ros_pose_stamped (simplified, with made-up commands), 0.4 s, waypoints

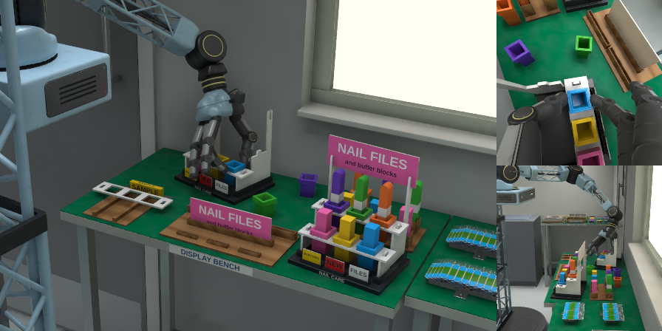R 670 -45 860, -24 -46 -86, -92 39 4, 37, tips 0 -31 176, 30 96 176, 0 29 178, -30 95 176. Camera -756 -957 1605, 78 48 -41, 53 -85 2
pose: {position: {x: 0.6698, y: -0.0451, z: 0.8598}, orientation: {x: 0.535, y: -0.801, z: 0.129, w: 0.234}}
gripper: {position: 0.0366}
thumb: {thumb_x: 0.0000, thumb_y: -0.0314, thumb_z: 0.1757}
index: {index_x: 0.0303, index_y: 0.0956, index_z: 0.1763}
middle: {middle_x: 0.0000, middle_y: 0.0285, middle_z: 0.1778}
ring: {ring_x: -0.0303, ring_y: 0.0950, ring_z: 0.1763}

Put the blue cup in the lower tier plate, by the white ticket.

pose: {position: {x: 0.6699, y: -0.0449, z: 0.8586}, orientation: {x: 0.535, y: -0.801, z: 0.129, w: 0.234}}
gripper: {position: 0.0399}
thumb: {thumb_x: 0.0000, thumb_y: -0.0325, thumb_z: 0.1757}
index: {index_x: 0.0303, index_y: 0.0955, index_z: 0.1764}
middle: {middle_x: 0.0000, middle_y: 0.0308, middle_z: 0.1780}
ring: {ring_x: -0.0303, ring_y: 0.0958, ring_z: 0.1758}
